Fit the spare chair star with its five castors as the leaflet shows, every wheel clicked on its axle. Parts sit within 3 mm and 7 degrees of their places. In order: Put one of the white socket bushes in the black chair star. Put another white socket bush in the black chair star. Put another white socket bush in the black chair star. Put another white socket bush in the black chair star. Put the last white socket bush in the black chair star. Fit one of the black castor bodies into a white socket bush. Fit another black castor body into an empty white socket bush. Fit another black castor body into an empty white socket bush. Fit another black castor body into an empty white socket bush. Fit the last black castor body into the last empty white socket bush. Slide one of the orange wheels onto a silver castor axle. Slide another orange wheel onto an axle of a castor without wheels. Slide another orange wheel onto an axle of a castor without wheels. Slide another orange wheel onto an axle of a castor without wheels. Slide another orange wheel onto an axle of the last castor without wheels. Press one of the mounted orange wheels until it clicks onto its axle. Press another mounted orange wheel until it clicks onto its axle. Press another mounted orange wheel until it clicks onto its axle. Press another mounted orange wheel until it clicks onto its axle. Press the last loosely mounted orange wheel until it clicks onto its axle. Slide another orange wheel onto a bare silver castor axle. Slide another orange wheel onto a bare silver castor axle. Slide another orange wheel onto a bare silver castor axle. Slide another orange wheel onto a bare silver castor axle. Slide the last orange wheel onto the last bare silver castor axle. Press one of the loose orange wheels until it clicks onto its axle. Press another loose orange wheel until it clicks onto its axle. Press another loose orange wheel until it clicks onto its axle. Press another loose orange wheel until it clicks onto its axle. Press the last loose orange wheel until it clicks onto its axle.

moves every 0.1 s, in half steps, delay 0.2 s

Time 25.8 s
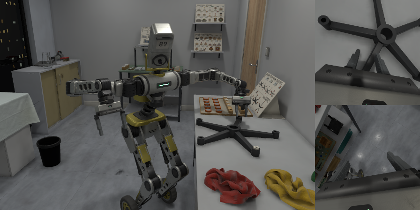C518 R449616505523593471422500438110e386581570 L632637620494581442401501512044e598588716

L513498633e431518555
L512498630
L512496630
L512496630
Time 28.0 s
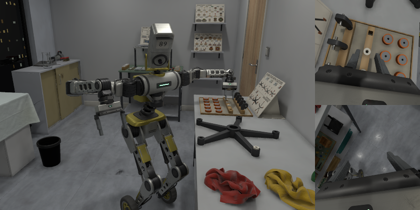C518 R449616505523593471422500438110e386581570 L640637712493582443401501512044e572592734

L498536483
L498536483
L498526489
L498516493500500500460
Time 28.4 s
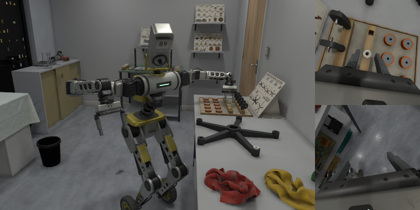C518 R449616505523593471422500438110e386581570 L639644709493582443401500512044e571593734

L499508496500500500460
L500504498500500500464
hold
hold
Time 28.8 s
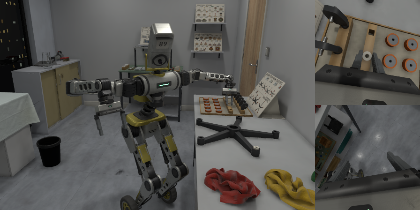C518 R449616505523593471422500438110e386581570 L639648707494582443401501512027e571594734

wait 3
L500494500
L500482500
L500462500
L499448498e495492503
L492446484e493496504
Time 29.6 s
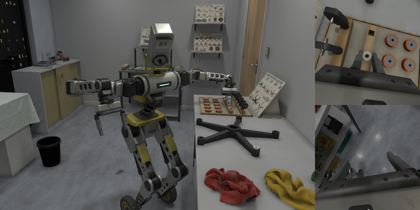C518 R449616505523593471422500438110e386581570 L639645707493582443401500512027e571593734

L480452462
L465464434
L452474410
L445482396
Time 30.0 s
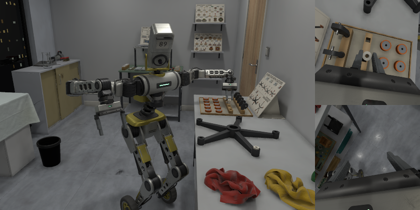C518 R449616505523593471422500438110e386581570 L636634701494582443401501512027e567592736

L442488391e476504506
L440494389e487506503
L443496387
L449498387
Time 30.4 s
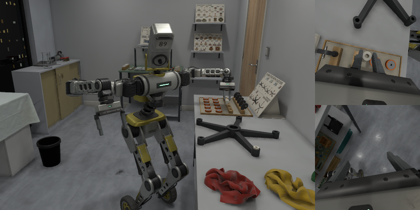C518 R449616505523593471422500438110e386581570 L626631682494582443401501512027e562591738

L456498384e533496491
L463500382e554496482
L468500379e570492474
L474500377e588488460
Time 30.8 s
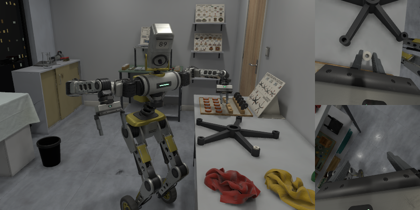C518 R449616505523593471422500438110e386582570 L615630658493582443401501512027e565590737

L477502375
L477500375
L474500378
L467498381498500500500
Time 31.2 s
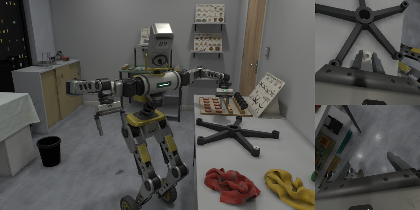C518 R450616505523593471422500438110e386581570 L609631632493582443401500512027e583588728

L458498383
L447500388
L438500392
Re500502500 L428502398e554496379
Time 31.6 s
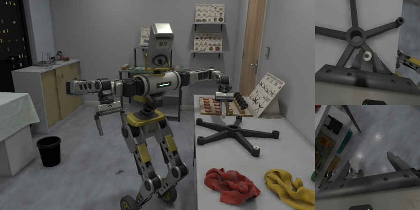C518 R449616505523593471422500438110e386581570 L600630603493582443401500512027e607587704

L422506405e543494373
L416510412e531496372
L410514421
L414518432
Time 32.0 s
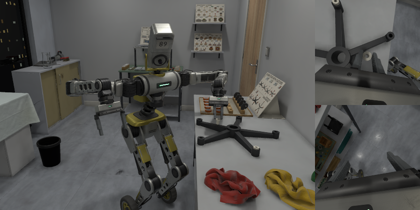C518 R449616505523593471422500438110e386581570 L584631582493582443401500513027e616586676

L423518442
L446516460
L467510476
L484504488
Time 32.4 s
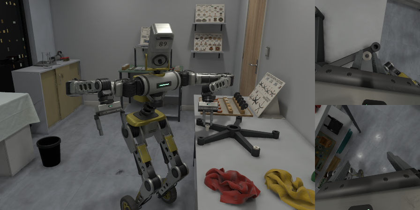C518 R449616505523593471422500438110e386581570 L566635568493582443401501513027e616589654

hold
hold
hold
hold
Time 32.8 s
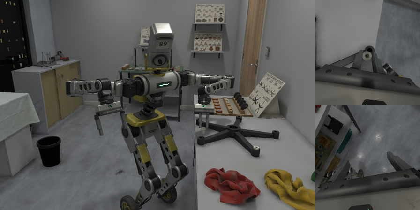C518 R450616505523593471422500438110e386581570 L564636566493582443401500512027e615589651

L496500493
L491502486
L485504476e493498469
L484508472e493498468
Re500500500 L487514476
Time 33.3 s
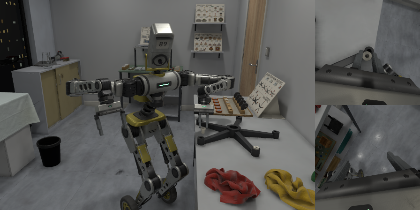C518 R449616505523593471422500438110e386581570 L562636564493582443401500512027e615589647

L491520486
L495522495
L500526500
L502528500
